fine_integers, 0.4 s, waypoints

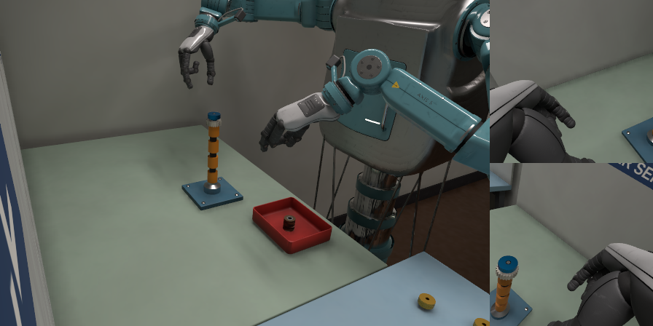R 477 -238 269, -8 26 -96, 98 19 -3, 30, tips 15 16 124, 15 78 126, 7 44 74. L 451 82 217, 0 -50 -87, -100 -1 0, 30, tips 15 -15 125, 15 -78 125, 6 -43 74. Base. Camera 892 663 514, -48 -76 -43, -86 51 6
47698,-23802,26926,-18573,-22384,-2194,3008,1488,1573,12434,1501,7778,12558,656,4384,7375,45062,8177,21676,19381,-19177,5183,3015,1466,-1535,12457,1487,-7750,12546,618,-4349,7406,0,0,0

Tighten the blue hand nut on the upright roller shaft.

47281,-27524,26656,-16302,-23271,-2882,3035,1507,1582,12437,1495,7794,12556,657,4386,7387,45049,8172,21698,19386,-19182,5182,3047,1475,-1521,12458,1488,-7757,12546,619,-4353,7421,9,-7,-2
